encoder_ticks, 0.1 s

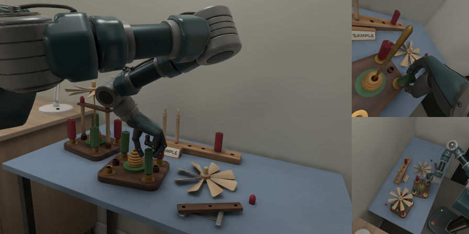R joints 100 24 -123 127 58 -93 148, 423 -71 915, 1 0 -100, 76 -65 1, 26, tips 14 27 123, 23 68 125, 6 68 125, -10 43 56, -22 41 51. Torso joints 721. Base. Camera -104 -580 1248, 76 59 -28, 62 -78 6
3185,2326,649,3497,2705,990,3737,26,14,27,123,23,68,125,6,68,125,-10,43,56,-22,41,51,721,0,0,2048

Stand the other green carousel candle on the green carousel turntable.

3185,2325,648,3497,2705,990,3738,45,15,17,124,23,77,125,6,77,124,-10,41,62,-21,38,55,721,0,0,2048
